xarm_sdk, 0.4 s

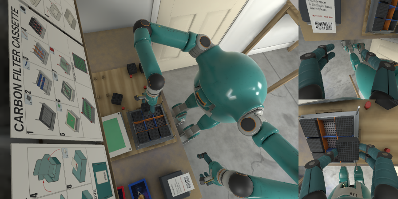R 456 -76 125, 7 5 -100, -13 -99 -6, 49, tips 0 -34 145, 12 32 147, -12 33 147. L 367 298 185, -1 -33 -94, -14 -94 33, 67, tips 0 43 145, 12 -42 147, -12 -42 147. Base. Camera 691 205 1004, -27 -32 -91, -90 42 11
right.set_servo_cartesian([456.0, -76.1, 124.7, -176.5, -3.8, -7.8])
right.set_gripper_position(330)
right.move_thumb(0.0, -33.6, 145.4)
right.move_index(11.5, 32.5, 146.5)
right.move_middle(-11.5, 32.6, 146.7)
left.set_servo_cartesian([367.4, 297.5, 185.2, 160.9, -2.1, -7.5])
left.set_gripper_position(454)
left.move_thumb(0.0, 42.8, 145.4)
left.move_index(11.5, -41.6, 146.5)
left.move_middle(-11.5, -41.6, 146.5)
base.move(0.0, 0.0, 0.0)

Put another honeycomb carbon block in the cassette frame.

right.set_servo_cartesian([453.6, -65.3, 108.1, -176.1, -4.0, -8.2])
right.set_gripper_position(231)
right.move_thumb(0.0, -20.7, 142.6)
right.move_index(11.5, 21.8, 144.5)
right.move_middle(-11.5, 22.5, 144.9)
left.set_servo_cartesian([367.5, 297.2, 185.6, 160.8, -2.2, -7.5])
left.set_gripper_position(453)
left.move_thumb(0.0, 42.5, 145.8)
left.move_index(11.5, -41.9, 146.9)
left.move_middle(-11.5, -41.9, 146.9)
